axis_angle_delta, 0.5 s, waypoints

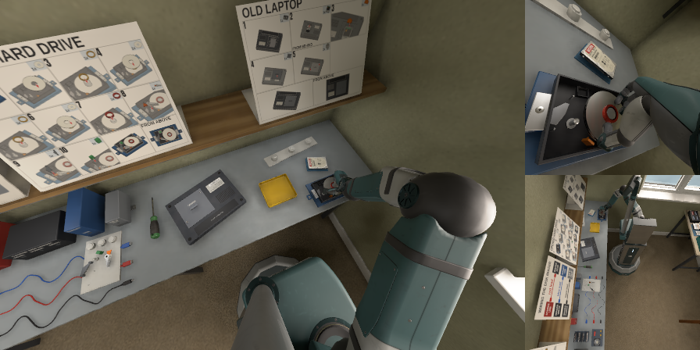R 418 428 27, 7 -5 -100, 57 82 0, 27, tips 16 18 107, 16 77 108, 7 43 74. Base. Head 68 62. Camera -36 233 801, 18 43 -88, 93 -38 0

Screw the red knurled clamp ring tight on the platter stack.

position: 0.2 0.0 0.0; rotation: -0.27 -0.55 0.79 25.2; gripper: 2.8; thumb: 0.0 0.0 0.0; index: 0.0 0.1 0.0; middle: 0.0 0.0 0.0
head: -0.1 0.0
